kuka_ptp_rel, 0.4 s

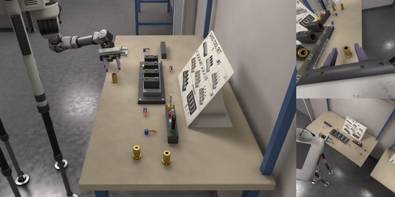R joints -86 52 105 138 77 65 52, 497 -176 931, -16 -89 -42, -98 18 0, 54. Torso joints 676. Base. Camera 122 -1378 1610, 35 74 -57, 90 -44 0

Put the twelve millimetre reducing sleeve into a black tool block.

PTP_REL {A1 0.22, A2 -0.81, A3 2.75, A4 -1.50, A5 1.56, A6 -0.85, A7 1.92}
